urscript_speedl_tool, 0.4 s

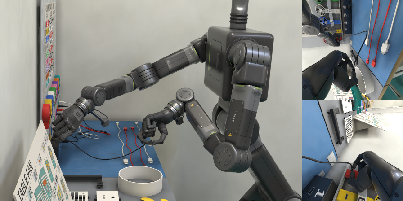R -306 499 1434, -75 64 -17, 19 -5 -98, 2, tips 16 36 105, 19 59 108, 6 46 62, -11 43 56, -22 42 51. L 28 505 1463, -9 65 -76, 99 0 -13, 5, tips 18 -33 106, 19 -61 108, 6 -45 62, -10 -43 56, -22 -42 51. Base. Camera 601, 1 23 97, 100 -6 0

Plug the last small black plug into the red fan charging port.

speedl(in_tool([-0.004, -0.001, 0.003, 0.00, 0.00, 0.00]), a=5) # right
rq_move(255) # right
set_thumb([0.006, 0.022, -0.017]) # right
set_index([0.004, -0.021, -0.016]) # right
set_middle([0.000, 0.000, 0.000]) # right
set_ring([0.000, 0.000, 0.000]) # right
set_little([0.000, 0.000, 0.000]) # right
speedl(in_tool([0.000, 0.001, -0.001, 0.00, 0.00, 0.00]), a=5) # left
rq_move(255) # left
set_thumb([0.000, 0.000, 0.000]) # left
set_index([0.000, 0.000, 0.000]) # left
set_middle([0.000, 0.000, 0.000]) # left
set_ring([0.000, 0.000, 0.000]) # left
set_little([0.000, 0.000, 0.000]) # left
set_base([0.000, 0.000, 0.000])
